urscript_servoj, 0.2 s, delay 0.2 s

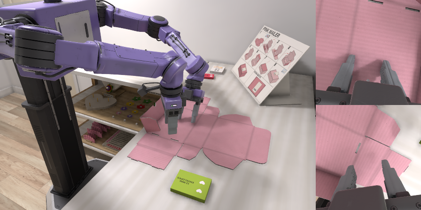R joints 99 32 66 85 -54 -84 46, 550 -141 890, -1 3 -100, 47 -88 -3, 50. L joints 77 22 81 67 -52 -67 -44, 566 21 820, -6 -47 -88, -99 13 0, 50. Torso joints 754. Base. Camera 736 -750 1336, -31 81 -50, 94 34 -3
servoj([1.7222, 0.5525, 1.1556, 1.4878, -0.9505, -1.4666, 0.8079]) # right
rq_move(121) # right
servoj([1.3483, 0.3924, 1.4157, 1.1772, -0.9061, -1.1675, -0.7615]) # left
rq_move(120) # left
set_torso([0.754])
set_base([0.000, 0.000, 0.0000])

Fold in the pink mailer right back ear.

servoj([1.5736, 0.4348, 1.1010, 1.0920, -0.9043, -1.3062, 1.0488]) # right
servoj([1.3304, 0.3786, 1.4126, 1.1545, -0.9124, -1.1571, -0.7761]) # left
rq_move(119) # left
